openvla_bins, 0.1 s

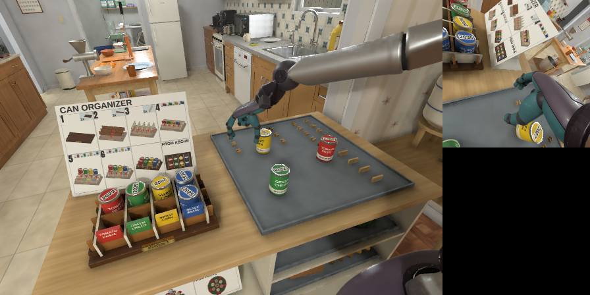R 75 -34 724, 5 82 56, -89 -22 39, 69, tips 15 5 124, 24 89 126, 6 89 125, -10 40 66, -22 39 59. Base. Camera 528, -5 -82 -57

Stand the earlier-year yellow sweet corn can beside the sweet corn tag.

139 120 138 129 133 131 183 128 128 128 128 128 128 128 128 128 128 128 128 128 128 128 128 128 128
